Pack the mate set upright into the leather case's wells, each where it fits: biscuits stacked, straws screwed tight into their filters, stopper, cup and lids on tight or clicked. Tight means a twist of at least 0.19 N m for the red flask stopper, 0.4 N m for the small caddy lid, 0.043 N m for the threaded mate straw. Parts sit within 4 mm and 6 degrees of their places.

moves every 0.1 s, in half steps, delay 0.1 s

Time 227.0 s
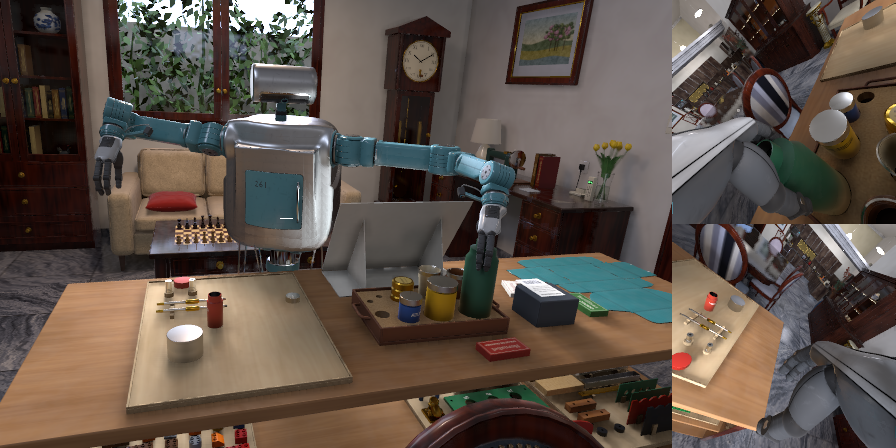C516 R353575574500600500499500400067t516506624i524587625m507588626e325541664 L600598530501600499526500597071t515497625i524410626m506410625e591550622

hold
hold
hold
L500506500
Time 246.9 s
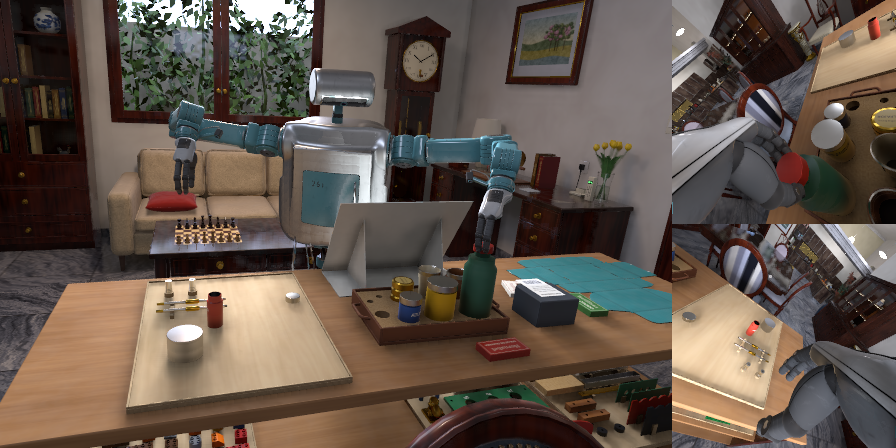C516 R401575588500600500500500400067t516506624i524587625m507588626e372542678 L600588531501600500548499588040t515481624i524426625m507426625e630540620

L500510502502604500500
L500510502500596500500
L500510500500580500500
L500508502502550499500
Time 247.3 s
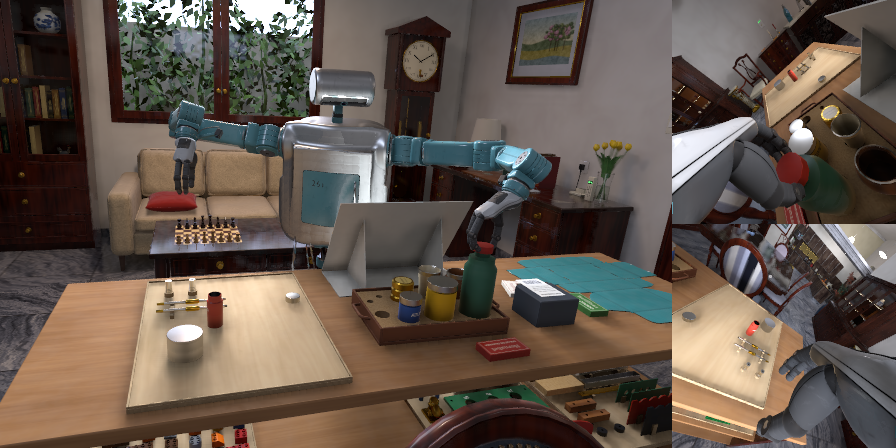C516 R401575588500600500500500400067t516506624i524587625m507588626e372542678 L600588530501600499593500537040t515481624i524426625m507427625e620543607

hold
hold
hold
hold
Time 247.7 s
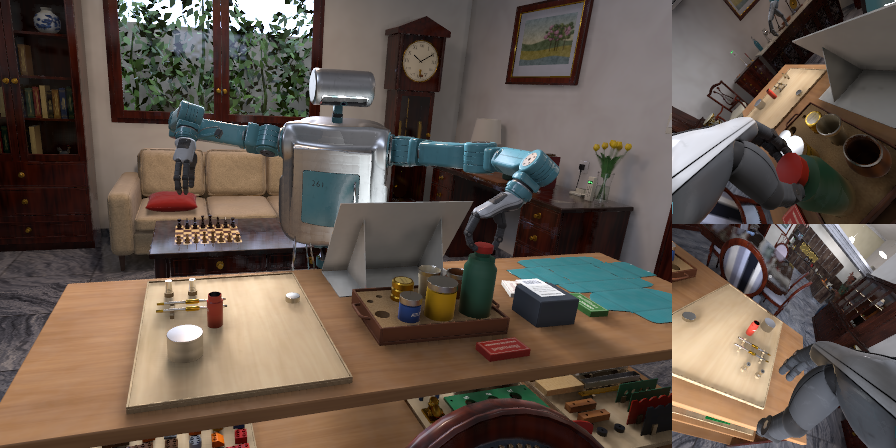C516 R401575588500600500500500400067t516506624i524587625m507588626e372542678 L600588531500600499599500517040t514481624i524427625m507427625e612544600

L500508502t501485497i499508498m500507498
L499506504502500500500t500499500i500501500m500501500
Lt500501500i500499500m500499500
L501504502500496502500t500501500i500498500m500498500
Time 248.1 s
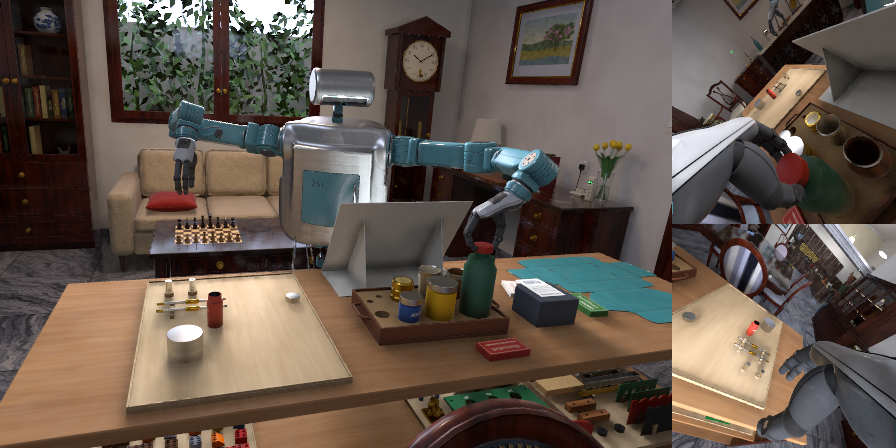C516 R401575588500600500500500400067t516506624i524587625m507588626e372542678 L599588531500600500599500517041t514483624i524427625m506427625e612544600

L502504500500472500500t500501500i500497500m500498500
L500502500500442500500t501502500i500497500m500497500e566494558
L498500501500418500500t501505500i500494500m500494500
L498498501500402502500t501504500m500493500
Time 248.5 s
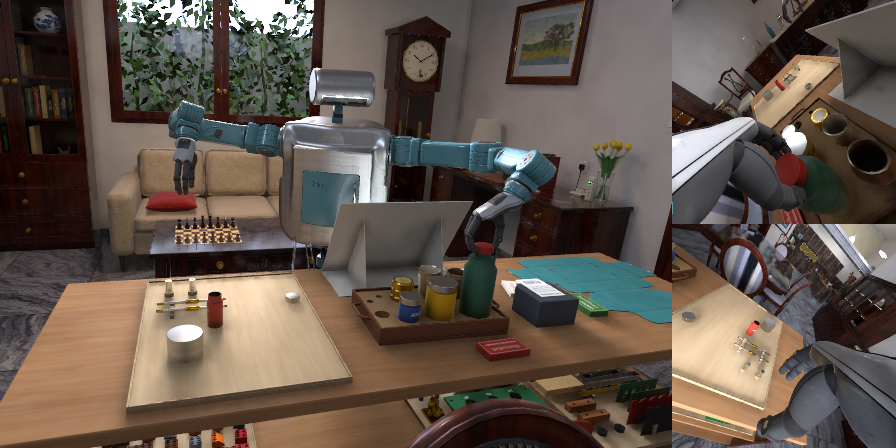C516 R401575588500600500500500400067t516506624i524587625m507588626e372542678 L600589531501600500593499536047t514485624i524423625m506423625e619543606

L498498500498400501500t501502500i500497500
L499498498498404501500m500499500
Re500502500 L497498497498408501500m500501500e517488529
L497500497498408501500m500502500
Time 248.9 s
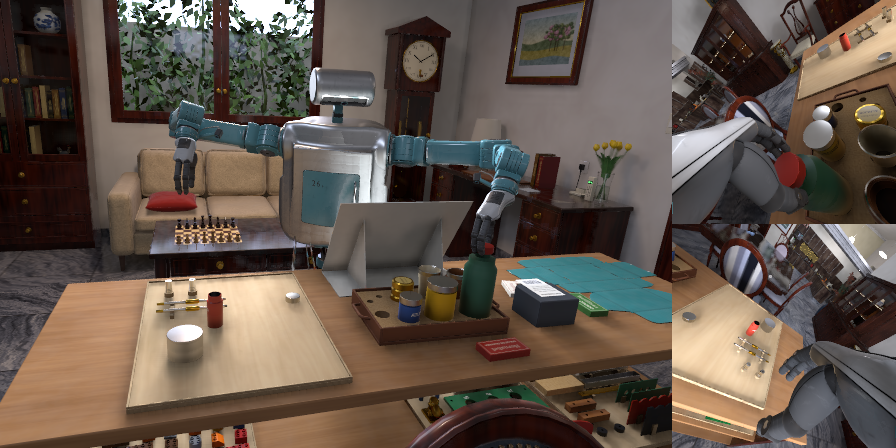C516 R401575588500600500500500400067t516506624i524587625m507588626e372542678 L600589531501600501549499587055t515488624i524419625m506417625e630543620

L499500498500408502500
L500500498500400500500
L501498496500392500500e467476459
L501500496498386500500
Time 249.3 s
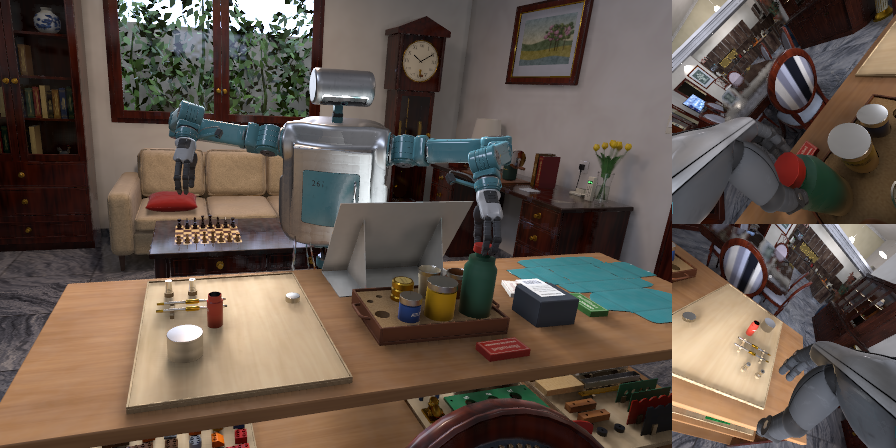C516 R401575588500600500500500400067t516506624i524587625m507588626e372542678 L599589531500600501484499599055t515488624i524419625m506419625e629540620

L503500497498384500500
L502500499500384498500e424474427
L502500499502386499500t500498500i500502500m500501500
L502500500502398499500t500495500i500505500m500505500
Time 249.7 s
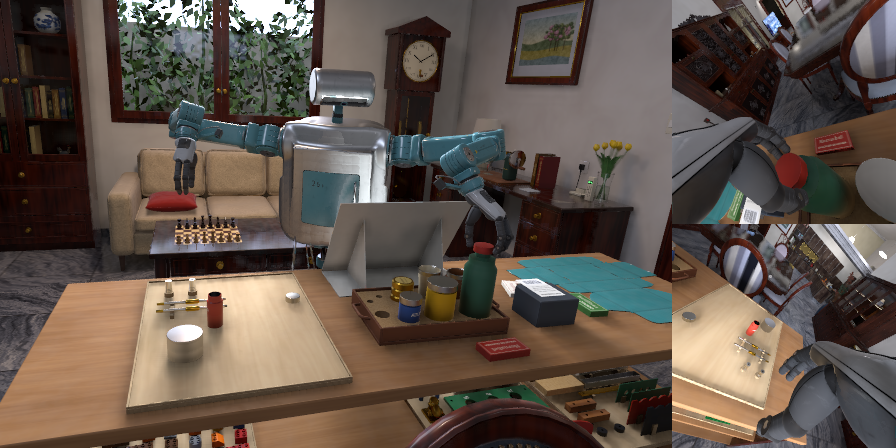C516 R401575588500600500500500400067t516506624i524587625m507588626e372542678 L600589530500600499417500556055t515488624i524419625m506419625e618535607

L500502502500414500500t500495500i500505500
L500502502500446500500t500495500i500505500m500505500
L500500502500478500500t500496500i500505500m500505500
Lt500501500i500505500m500505500
